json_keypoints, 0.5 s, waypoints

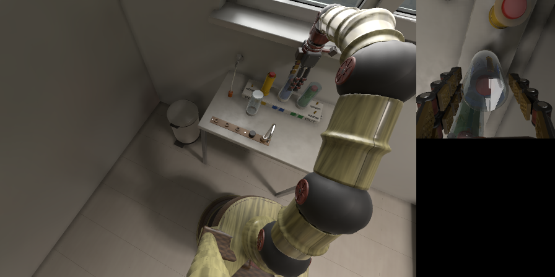R 726 12 882, 0 -1 -100, 97 23 0, 67. Base. Camera 37 210 1504, 41 13 -90, 31 -95 0
{"arm": {"points": [726.6, 12.8, 1002.0, 684.0, 2.1, 882.1, 768.9, 22.3, 881.9]}, "base": [0.0, 0.0, 0.000]}

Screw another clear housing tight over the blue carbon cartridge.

{"arm": {"points": [726.6, 12.8, 1001.9, 692.3, 4.1, 882.0, 760.7, 20.3, 881.8]}}
